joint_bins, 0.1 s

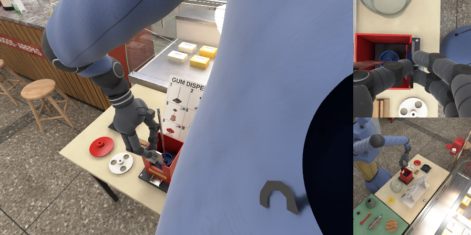R joints 130 11 -125 116 -72 34 17, 608 -79 229, -12 -33 -94, -96 29 3, 0, tips 0 -11 176, 15 10 178, -15 10 178. Torso joints 578. Base. Camera 328 -245 709, 65 18 -74, 24 -97 -2

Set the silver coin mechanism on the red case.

127 128 128 128 128 127 128 0 128 128 128 128 128 128 128 128 128 128 128 128 128
